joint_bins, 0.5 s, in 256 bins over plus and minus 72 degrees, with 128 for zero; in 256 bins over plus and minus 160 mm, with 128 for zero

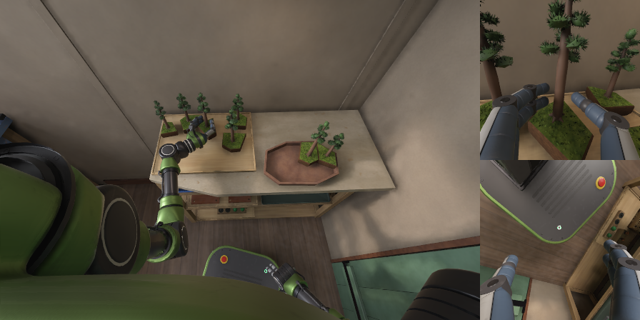R joints -52 -27 72 1 -74 2, 116 -173 527, 13 16 -98, 63 75 20, 126, tips 0 -75 146, 12 74 147, -12 74 147. L joints 26 2 86 87 -67 2, 656 321 944, 100 -2 -7, -2 -100 0, 33, tips 0 26 146, 12 -24 147, -12 -24 146. Torso joints 636. Camera 97 16 1626, 50 12 -86, 24 -97 0

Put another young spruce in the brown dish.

128 128 128 128 128 128 255 128 128 128 128 128 128 128 128 128 128 128 128 128 128 128 34 128 120 128 128 134 128 128 135 128 128
